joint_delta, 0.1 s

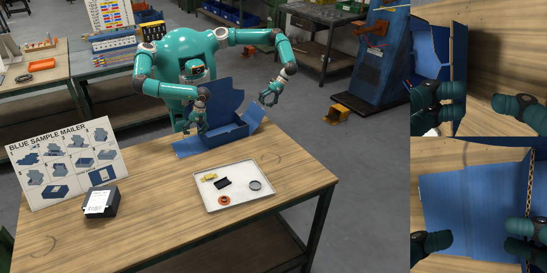R joints 84 42 -77 86 86 -96 -28, 464 -162 890, -12 -24 -96, 1 97 -24, 47, tips 0 -33 130, 12 32 131, -12 32 131. L joints 75 75 -79 84 134 -67 -80, 470 261 935, -8 -60 -80, 1 80 -60, 22, tips 0 20 128, 12 -19 129, -12 -19 130. Torso joints 486. Base. Camera 1585 -542 1739, -75 29 -59, 41 91 -7

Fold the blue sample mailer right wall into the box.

R500489489487495494501506i500502501m500510504 L397458534399599497338506t500503502i500497502m500497502 T499 B500500500
